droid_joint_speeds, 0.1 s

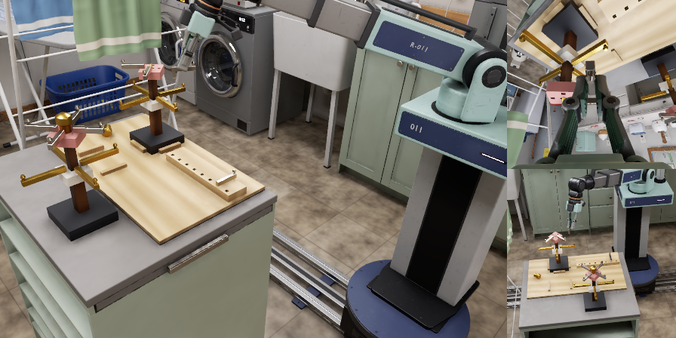R joints 44 106 108 105 5 -82 -10, 592 -502 259, 34 -22 -91, 55 83 0, 9. Torso joints 654. Base. Camera 1222 390 635, -60 -60 -53, -72 69 4

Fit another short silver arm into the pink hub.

[0.07, -0.04, 0.043, 0.043, -0.03, 0.08, 0.14, 1.00, 0.000, 0.000, 0.000, 0.00]
